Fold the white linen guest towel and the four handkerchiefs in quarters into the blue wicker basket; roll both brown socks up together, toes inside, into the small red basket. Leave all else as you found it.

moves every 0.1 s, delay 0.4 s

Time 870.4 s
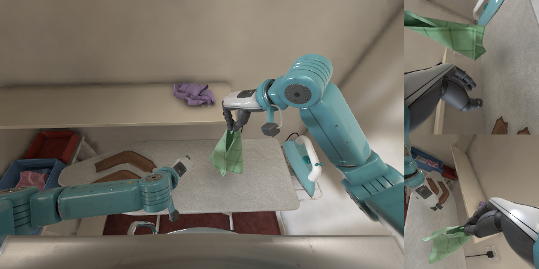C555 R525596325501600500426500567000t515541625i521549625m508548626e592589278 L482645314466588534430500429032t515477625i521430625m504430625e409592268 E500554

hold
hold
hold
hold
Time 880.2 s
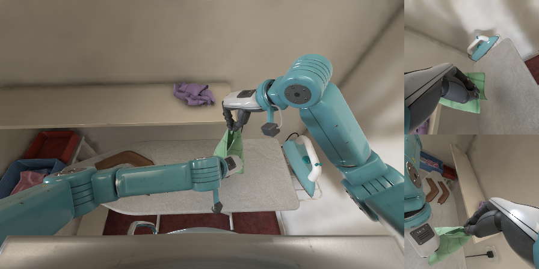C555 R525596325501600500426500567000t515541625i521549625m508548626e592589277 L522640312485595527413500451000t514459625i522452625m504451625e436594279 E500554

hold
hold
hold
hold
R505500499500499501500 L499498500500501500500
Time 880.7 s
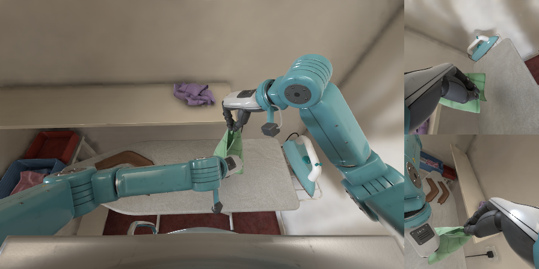C555 R525596325501600500426500567000t515541625i521549625m508548626e592589277 L522640312485595527413500451000t514459625i522452625m504451625e436594279 E500554

R510500498501497501500 L498495499499503500500
R516500497501496502500 L497492499498505499500
R521501496501494502500 L497489499498506499500
R525501495501493502500 L497486498498508499500
R528502494501492502500 L497485498497509499500e490487512
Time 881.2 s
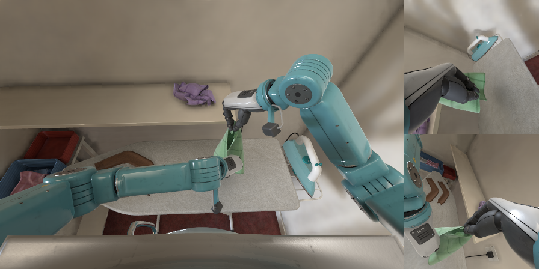C555 R526596325500600500425500567000t515541625i521549625m508548626e593589277 L522639312485595527413500451000t514459625i522452625m504451625e436594279 E500554

R528502493501492503500 L498484498497509499500
R528501493502492503500 L499483497496510499500
R527501492502492503500 L498483497496510499500
R525502492502492503500 L499483497497509499500
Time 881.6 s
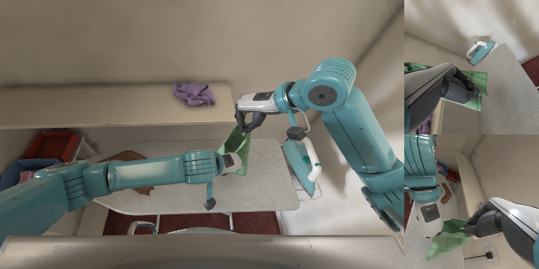C555 R535596323497600502420497560000t515541625i521548625m508548626e602588271 L521635311488596526409500460000t513459625i522452625m504451625e432591282 E500554

R524502492501491503500 L499483497497509499500
R523502491501491503500 L500482497496510499500
R523502490501492503500 L501482497495512500500
R522501490501492503500e510496482 L502482497495513501500
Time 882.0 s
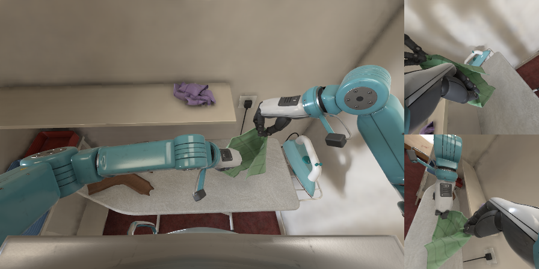C555 R547596320492600504414491550000t515541625i521548625m508548626e613586261 L520628310493597522404500473000t513459625i522453625m504450625e428585287 E500554

R521502489501492503500 L503481496495514501500
R521503488500492502500 L505481496495514500500
R520502488500492502500 L506481496495514500500
R519502487501491503500 L508481495495514501500
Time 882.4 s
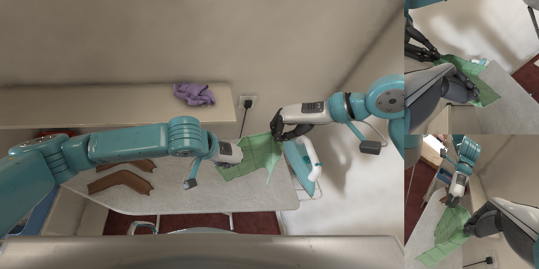C555 R557597316487599505409486538000t515541625i521548625m508548626e620582252 L521620308498598518401500489000t513459625i522453625m504450625e426579291 E500554

R519503486501491503500 L509481495494513501500i497519490
R518503486500492503500 L510481495494513501500
R516502487500493502500 L509482495495513500500
R513502489500493502500 L508484496496511500500
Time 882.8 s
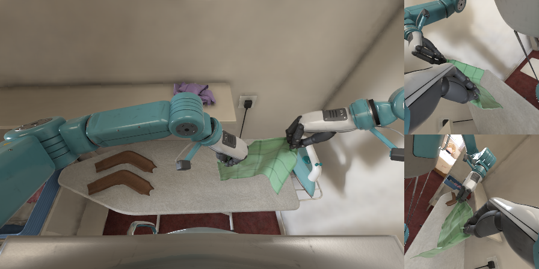C555 R566598311482598505405482527000t515541625i521549625m508548626e623580245 L523612306500599511401499510000t512458624i521453624m504450625e429572296 E500554

R509502491500495502500 L506488496497508500500
R506501494500497501500 L505491498498505500500
R503501497500498500500 L503495499499503500500i497519490
hold
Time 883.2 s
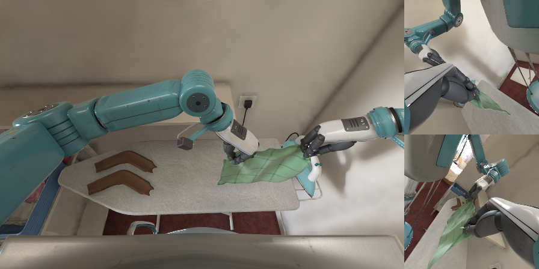C555 R573599305477597503404477515000t515540625i521548625m508548626e625579239 L526603304500600503405499530000t512458624i521454624m504450625e435567300 E500554

R500500500
hold
hold
hold
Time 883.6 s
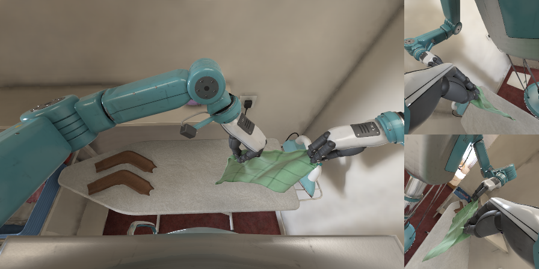C555 R576599302475597502404475509000t515540625i521549625m508548626e626579237 L529599303501600500407501538000t512458624i521454624m504450625e439565302 E500554

hold
hold
hold
hold
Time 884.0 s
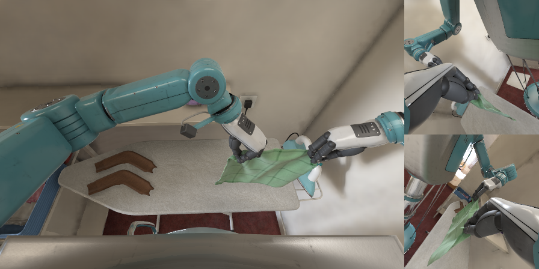C555 R576599302475597502404475509000t515540625i521549625m508548626e626579237 L529599302500600500408500538000t512458624i521454624m504450625e439565302 E500554

hold
hold
hold
hold
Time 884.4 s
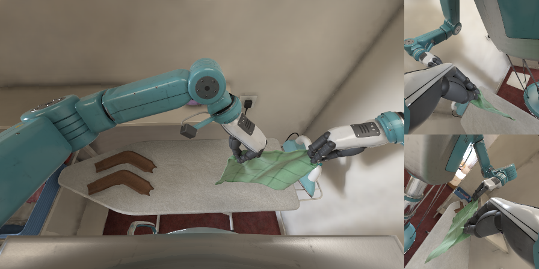C555 R576600302475597502404475509000t515540625i521549625m508548626e626579237 L529599302500600500408500538000t512458624i521454624m504450625e439565302 E500554

hold
hold
hold
hold
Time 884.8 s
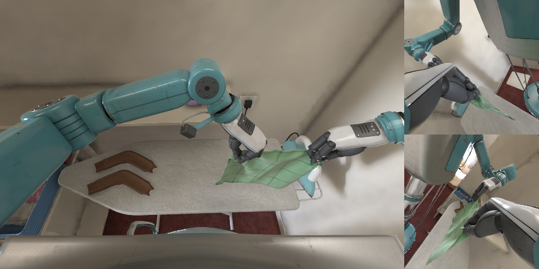C555 R576599302475597502404475509000t515540625i521549625m508548626e626579237 L529599302500600500408500538000t512458624i521454624m504450625e439565302 E500554

hold
hold
hold
hold
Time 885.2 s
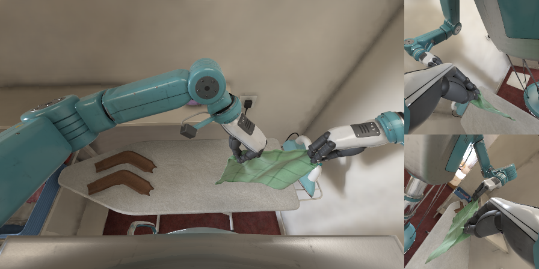C555 R576600302475597502404475509000t515540625i521549625m508548626e626579237 L529599302500600500408500538000t512458624i521454624m504450625e439565302 E500554

hold
hold
hold
hold
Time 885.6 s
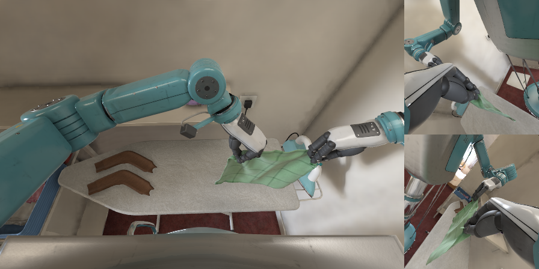C555 R576600302475597502404475509000t515540625i521549625m508548626e626579237 L529599302500600500408500538000t512458624i521454624m504450625e439565302 E500554

hold
R500499497 L500499498
R500498494 L499498495500501500500
R500496490 L499497490500502500500
R500495487 L499496487500502501500
R501494484 L499494484500503501500
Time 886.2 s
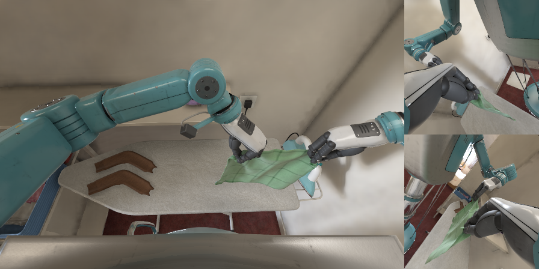C555 R576599302475597502404475509000t515540625i521549625m508548626e626579237 L529599302500600500408500538000t512458624i521454624m504450625e439565302 E500554

R501494482 L499493482500503500500
R501494481 L499493482500503500500
R501493482 L498494482500503500500
R500494484 L499494484500503500500
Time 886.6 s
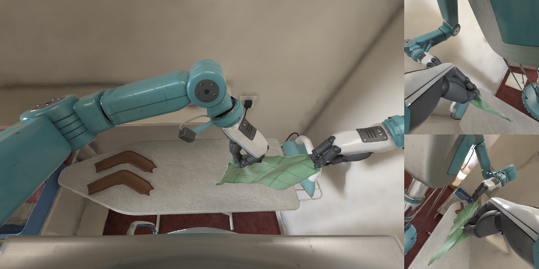C555 R576598298475597503404475509000t515540625i521549625m508548626e626578233 L528598298500600500409500541000t512458624i521454624m504450626e439565302 E500554

R500495486 L499495486500503500500e501495502
R501496489 L500496489
R501497493 L499498493499501500500
R500499496 L500499497499501500500
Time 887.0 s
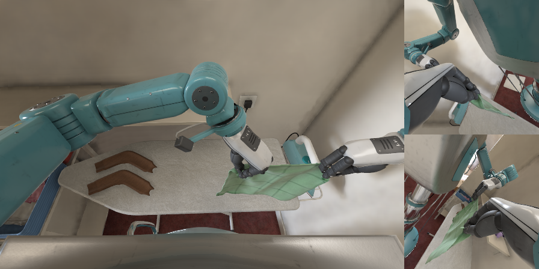C555 R577595290475597503404475509000t515540625i521549625m508548626e626579226 L528595290500600500411500545000t512458624i521454624m504450626e439564302 E500554

hold
L500500500
hold
hold
